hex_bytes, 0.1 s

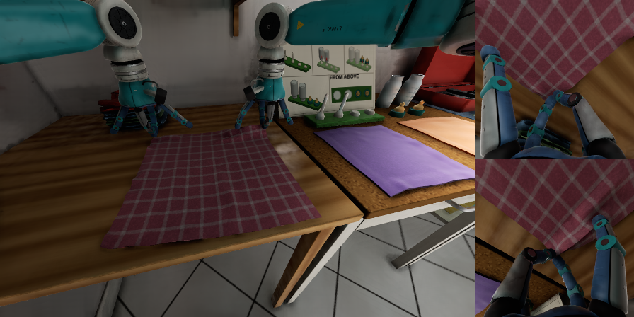R 74 196 420, -1 100 4, -16 -4 99, 0, tips 0 -7 121, 75 0 122, 0 4 119, -81 0 120. L -219 194 373, 0 100 4, 16 4 -99, 0, tips 0 5 124, 93 0 111, 0 -5 123, -93 0 112. Base. Head -11 37. Camera 995, 0 61 80, 100 0 0

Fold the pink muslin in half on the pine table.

8008008007F37F27FFFFF8008008008008008008008008008008008007FD8087F3800800800FFF8007C87DB7E880082580084A7BF82B800821800800800800800
